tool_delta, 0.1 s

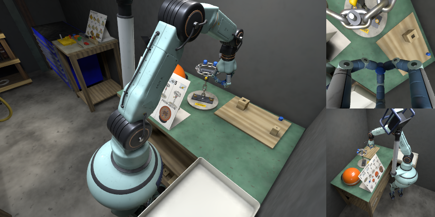R 317 498 759, 11 99 6, 89 -7 -44, 16, tips 0 -16 132, 13 8 131, -15 8 132. Base. Camera 738, -1 66 75, 100 1 0

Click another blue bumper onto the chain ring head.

R526448476501500497485t500515488i481489485m522487480 B500500500
